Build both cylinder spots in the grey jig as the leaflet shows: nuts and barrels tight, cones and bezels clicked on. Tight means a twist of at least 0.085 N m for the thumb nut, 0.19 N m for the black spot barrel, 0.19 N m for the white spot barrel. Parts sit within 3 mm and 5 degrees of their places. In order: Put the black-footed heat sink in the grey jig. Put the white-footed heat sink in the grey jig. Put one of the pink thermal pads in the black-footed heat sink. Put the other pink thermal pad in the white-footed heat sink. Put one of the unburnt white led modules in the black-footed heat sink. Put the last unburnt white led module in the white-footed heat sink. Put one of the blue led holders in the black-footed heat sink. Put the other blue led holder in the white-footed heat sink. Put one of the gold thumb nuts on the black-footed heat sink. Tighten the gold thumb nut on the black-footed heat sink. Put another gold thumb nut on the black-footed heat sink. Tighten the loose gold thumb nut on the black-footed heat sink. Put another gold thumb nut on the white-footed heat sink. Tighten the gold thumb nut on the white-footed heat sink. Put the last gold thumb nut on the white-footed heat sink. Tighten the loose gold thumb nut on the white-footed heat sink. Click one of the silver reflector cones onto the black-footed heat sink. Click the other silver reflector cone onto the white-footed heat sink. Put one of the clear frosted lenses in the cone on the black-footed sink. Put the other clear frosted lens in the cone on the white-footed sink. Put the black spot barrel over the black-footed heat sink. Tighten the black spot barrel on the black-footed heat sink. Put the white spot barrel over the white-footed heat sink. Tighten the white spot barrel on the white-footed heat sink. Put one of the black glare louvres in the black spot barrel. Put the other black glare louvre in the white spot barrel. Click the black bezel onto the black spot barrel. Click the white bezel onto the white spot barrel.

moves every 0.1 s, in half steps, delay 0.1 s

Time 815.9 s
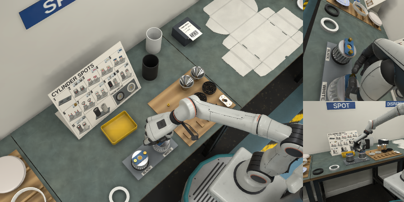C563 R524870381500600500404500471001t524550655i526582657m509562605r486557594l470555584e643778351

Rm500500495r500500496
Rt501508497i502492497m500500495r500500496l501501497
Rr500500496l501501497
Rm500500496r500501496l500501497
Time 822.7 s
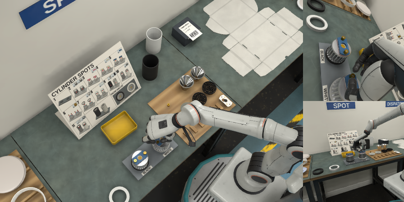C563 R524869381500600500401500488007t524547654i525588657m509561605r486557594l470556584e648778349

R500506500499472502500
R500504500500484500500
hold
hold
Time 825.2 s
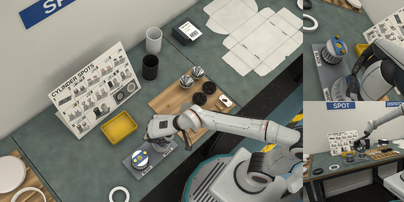C563 R524870382500600499401500512000t524552654i526580656m509564589r486560579l469560572e651778348

R503500499502540501500
R503500499500540500500
R503500499500542500500
R503502499501542498500
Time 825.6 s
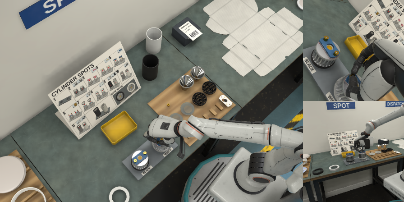C563 R525870382499600499409500542000t524552654i527580656m509564589r485561579l469560572e654779348

R503502499501546498500
R503502499501554498500
R501500498503562499500
R501502498501570498500
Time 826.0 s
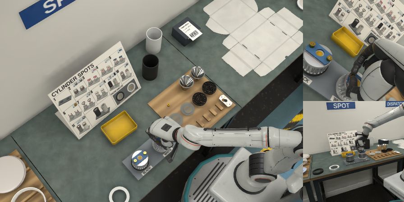C563 R525870382499600499431500572000t524552654i527580656m509564589r485561579l469560572e652778350

R501502498501578498500
R501500498502584496500
R501500498500586496500
R501500498499586497500t504513493
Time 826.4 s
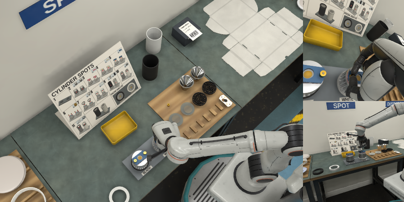C563 R526870381498600500482500598000t524552654i527580657m509564589r485561579l469560572e638778352

R501500498499584497500
R501500498500584496500
R499500497497584496500
R499502497497560496500
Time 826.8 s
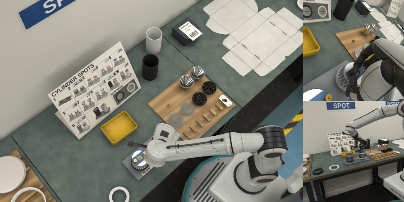C563 R526870381498600501545500589000t525552654i527580657m509564589r485561579l469560572e617781351

R502500501499524497500t503512494i501489494
R503500499t501506497i500495497
Rt500499500i501500500
Ri500501500
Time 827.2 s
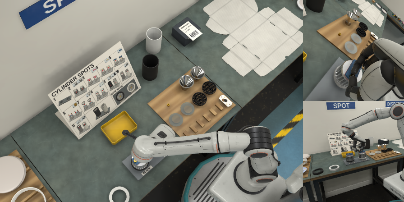C563 R525870380499600500567500574000t525552654i527580656m509564589r485561579l469560572e609784352

Rt500498500i500502500
Rt500498500i499502500
Rt500496500i500503500
Ri499505500m500498507r500498506l501497504
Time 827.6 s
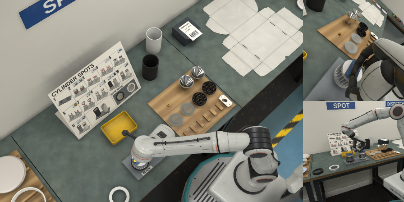C563 R525870380499600500567500574003t524550654i527583657m509564589r485561579l469560572e608784352

Rm500499508r500498505l500498504
Rt500499501i498502500m499500508r500498510l500499506
Rm499500508l501499503
Rm500499507r500500505l501500502
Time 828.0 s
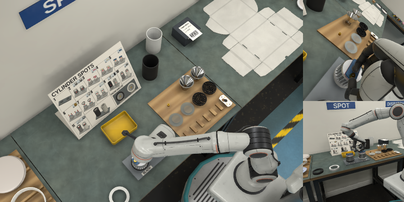C563 R525871380499600500567500574007t524547655i525587657m509563598r486558588l468558578e608784352

Rm500499505r500500503l501500502
Rm500500503r500500503l500500502
Rl500500502
Rr500499502l500500502
R504496502498490499500l501500502
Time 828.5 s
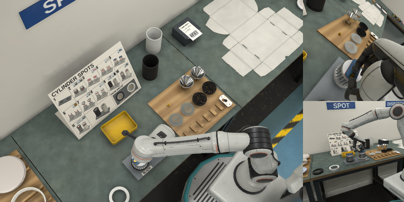C563 R525870380499600500567500574007t524547655i525587657m509561604r486558593l469557581e608784352

R503492504498474499500m500500501
R503490504500450500500l501499501
R503494504500426500500l500499501
R503496504499414502500
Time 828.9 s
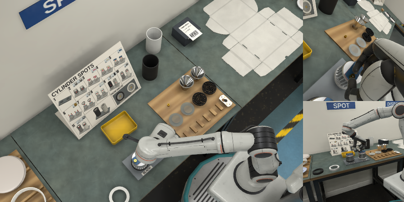C563 R525870380500600499550501587007t524547655i525587657m509561605r486557594l470557583e614782351

R503496504499412502500l501499501
R504496502501414503500
R502498501500414504500
R502496501498416504500
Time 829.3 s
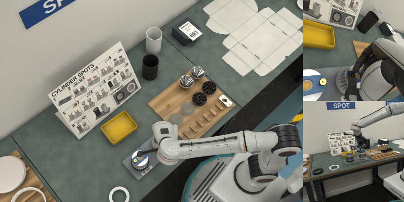C563 R525870381502600499486501599007t524547655i525587657m509561605r486557594l470555584e634778352

R503496504498418504500
R503496504499428506500
R501496503499440506500
R501496503500448504500
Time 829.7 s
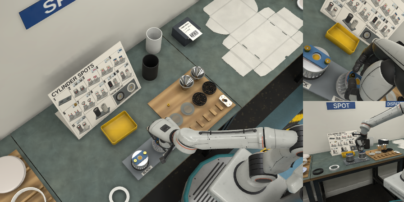C563 R525870382502600499432502573007t524547655i525587657m509561605r486557594l470555584e650778351

R501498503498452504500
R501498503498456504500
R500498504499460502500
R500496504499460502500
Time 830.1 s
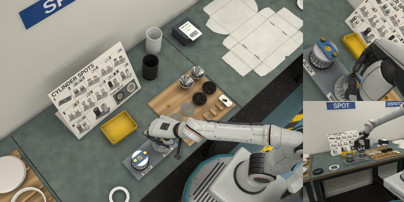C563 R525870381501600499409501542007t524547655i525587657m509561605r486557594l470555584e654779349

R498498504499460502500
R499500502499460502500
R501500503497458501500
R501498503497458501500
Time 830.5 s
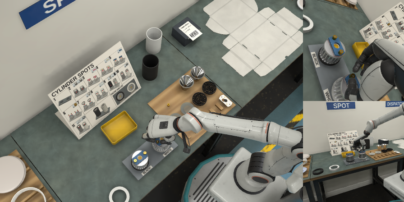C563 R525869382501600500401501512007t524547655i525587657m509561605r486557594l470555584e651778348

R499498502497458501500
R498502499499462502500
R500504500499468502500
R502506501499478502500
